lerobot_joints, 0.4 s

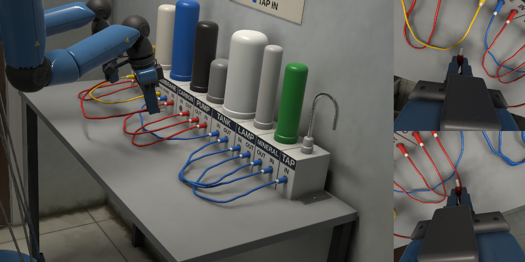R joints -16 -2 109 -8 -94 30, 461 -136 120, 25 -7 -96, -27 -96 0, 12. L joints -15 -2 109 -8 -94 28, 465 145 119, 25 7 -97, 25 -97 -1, 12. Torso joints 737. Base. Camera -262 -1460 684, 51 77 -38, 85 -52 9
{"right_j1.pos": -16.5, "right_j2.pos": -2.0, "right_j3.pos": 109.2, "right_j4.pos": -8.1, "right_j5.pos": -94.3, "right_j6.pos": 30.3, "right_grip.pos": 13, "left_j1.pos": -14.7, "left_j2.pos": -1.8, "left_j3.pos": 108.8, "left_j4.pos": -7.5, "left_j5.pos": -94.0, "left_j6.pos": 27.8, "left_grip.pos": 13, "t1.pos": 736.7, "forward.pos": 0.0, "left.pos": 0.0, "turn_left.pos": 0.0}

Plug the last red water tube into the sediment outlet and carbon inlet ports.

{"right_j1.pos": -26.2, "right_j2.pos": 9.0, "right_j3.pos": 93.1, "right_j4.pos": -7.0, "right_j5.pos": -88.5, "right_j6.pos": 27.7, "right_grip.pos": 1, "left_j1.pos": -6.0, "left_j2.pos": 3.0, "left_j3.pos": 100.5, "left_j4.pos": -2.4, "left_j5.pos": -88.9, "left_j6.pos": 8.2, "left_grip.pos": 0, "t1.pos": 736.6, "forward.pos": 0.1, "left.pos": 0.0, "turn_left.pos": 0.0}
